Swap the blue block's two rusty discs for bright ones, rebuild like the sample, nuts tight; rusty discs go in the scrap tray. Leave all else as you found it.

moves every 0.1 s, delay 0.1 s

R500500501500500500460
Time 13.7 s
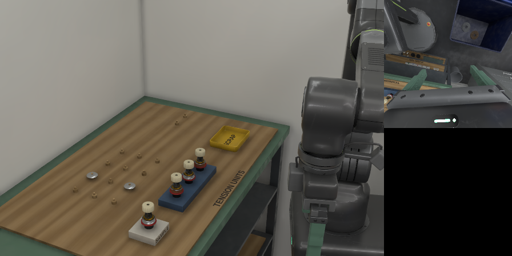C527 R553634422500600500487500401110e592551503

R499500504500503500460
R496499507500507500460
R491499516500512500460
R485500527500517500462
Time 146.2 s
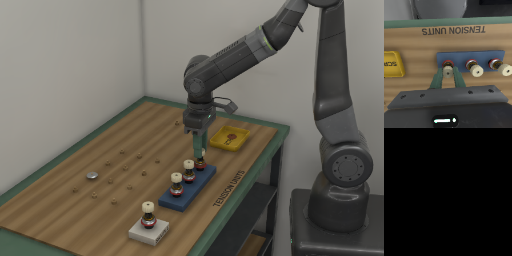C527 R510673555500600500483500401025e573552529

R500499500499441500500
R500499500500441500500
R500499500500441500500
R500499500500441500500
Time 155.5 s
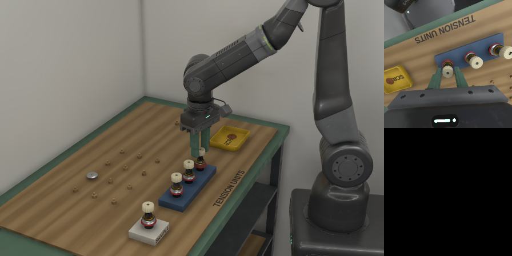C527 R509673555500600500420500439032e573552529

R501499500500559500500
R500499500500559500500
R500499500500559500500
R501500500500559500500
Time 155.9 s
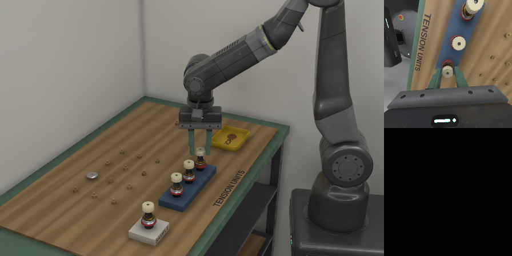C527 R509673555500600500401500513032e573552529

R501500500500557500500
R500500500500550500500
R500500500500539500481
R501499499500512500500
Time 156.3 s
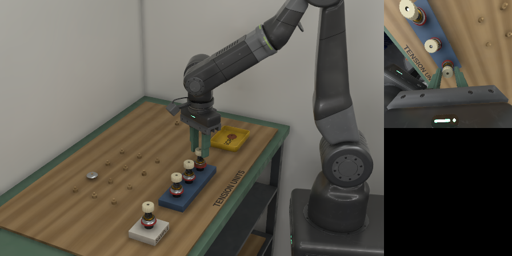C527 R509673555500600500440500580032e573552529

R501499499500484500500
R501500500500462500500
R500500500500448500500
R500500500500442500500
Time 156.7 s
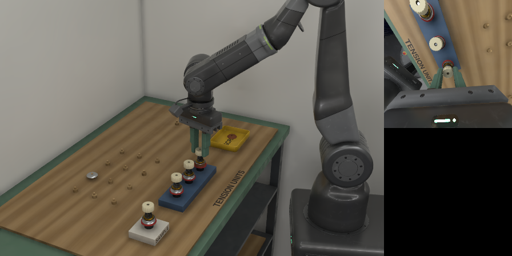C527 R509673555500600500418500558025e573552529

R500500500500441500500
R500500500500441500500
R500500500500441501500
R500500500500441501500
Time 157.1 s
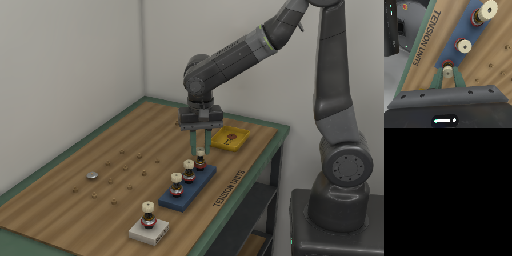C527 R510673555500600500408500462025e573552529

R500500500500441500500
R500500500500441500500
R500500500500441500500
R499500500499441500500
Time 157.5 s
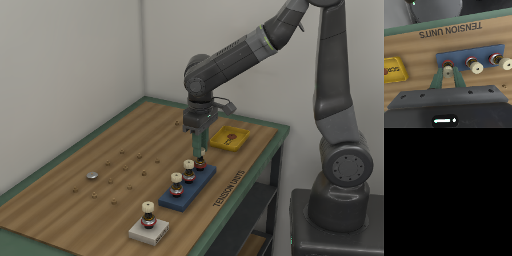C527 R510672555500600500462500408025e573552529

R499500500499441500500
R499500500500442501500
R499500500500442501500
R499500500499441500500
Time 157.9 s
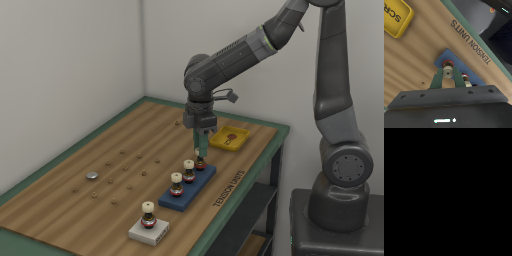C527 R510672555500600500548500412025e573552529

R500500499499441500500
R500500499500441501500
R500500499499441501500
R500500499499441500500
